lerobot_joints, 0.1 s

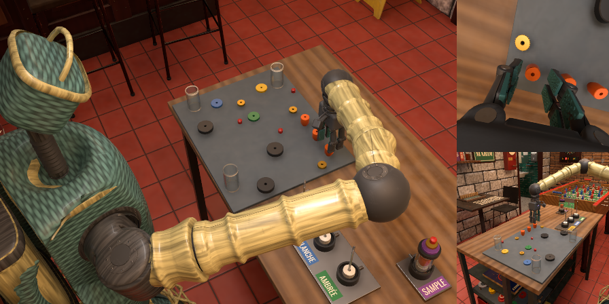R joints 107 34 64 95 -77 -72 70, 795 -117 922, 0 1 -100, 24 97 1, 46. Torso joints 625. Base. Camera -53 -792 2124, 37 54 -76, 77 -63 -7
{"j1.pos": 106.6, "j2.pos": 33.5, "j3.pos": 64.2, "j4.pos": 94.8, "j5.pos": -77.0, "j6.pos": -72.5, "j7.pos": 69.9, "grip.pos": 41, "t1.pos": 624.7, "forward.pos": 0.0, "left.pos": 0.0, "turn_left.pos": 0.0}

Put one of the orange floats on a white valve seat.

{"j1.pos": 105.9, "j2.pos": 33.3, "j3.pos": 63.4, "j4.pos": 94.7, "j5.pos": -77.5, "j6.pos": -71.3, "j7.pos": 70.0, "grip.pos": 41, "t1.pos": 624.7, "forward.pos": 0.0, "left.pos": 0.0, "turn_left.pos": 0.0}
